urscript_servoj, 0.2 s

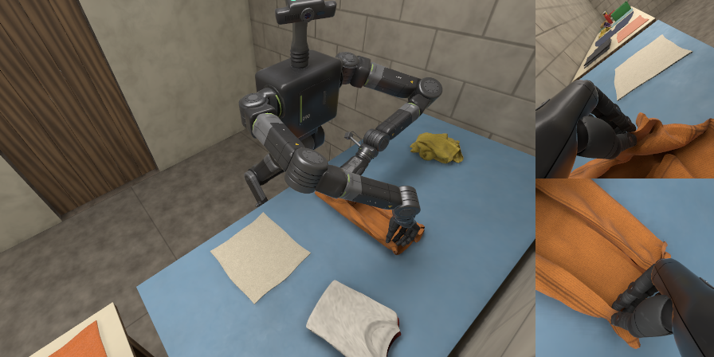R joints 90 15 -115 67 110 -54 -42, 514 -60 844, -2 -37 -93, 4 93 -37, 0, tips 16 37 126, 22 52 126, 4 52 126, -13 47 121, -28 49 109. L joints 72 38 -103 125 57 -23 10, 271 -52 899, -2 -35 -94, -7 94 -34, 0, tips 14 -39 125, 20 -52 126, 4 -51 126, -13 -47 122, -27 -48 109. Torso joints 323. Base. Camera 760 -682 1712, -61 39 -69, 61 79 -9
servoj([1.5628, 0.2574, -2.0097, 1.1722, 1.9245, -0.9441, -0.7384]) # right
rq_move(255) # right
set_thumb([0.016, 0.037, 0.126]) # right
set_index([0.022, 0.052, 0.126]) # right
set_middle([0.004, 0.052, 0.126]) # right
set_ring([-0.013, 0.047, 0.121]) # right
set_little([-0.028, 0.049, 0.109]) # right
servoj([1.2546, 0.6637, -1.7908, 2.1820, 0.9887, -0.3942, 0.1778]) # left
rq_move(255) # left
set_thumb([0.014, -0.039, 0.125]) # left
set_index([0.020, -0.052, 0.126]) # left
set_middle([0.004, -0.051, 0.126]) # left
set_ring([-0.013, -0.047, 0.122]) # left
set_little([-0.027, -0.048, 0.109]) # left
set_torso([0.323])
set_base([0.000, 0.000, 0.0000])

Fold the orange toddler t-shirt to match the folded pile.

servoj([1.5725, 0.2070, -2.0297, 1.1392, 1.9094, -0.9796, -0.7043]) # right
set_thumb([0.017, 0.060, 0.118]) # right
set_index([0.020, 0.040, 0.122]) # right
set_middle([0.005, 0.046, 0.123]) # right
set_ring([-0.013, 0.048, 0.122]) # right
set_little([-0.027, 0.049, 0.109]) # right
servoj([1.4424, 0.6729, -2.0236, 2.1555, 1.2486, -0.1510, -0.0657]) # left
set_thumb([0.017, -0.058, 0.118]) # left
set_index([0.019, -0.038, 0.121]) # left
set_middle([0.004, -0.047, 0.123]) # left
set_base([0.000, 0.000, -0.0001])
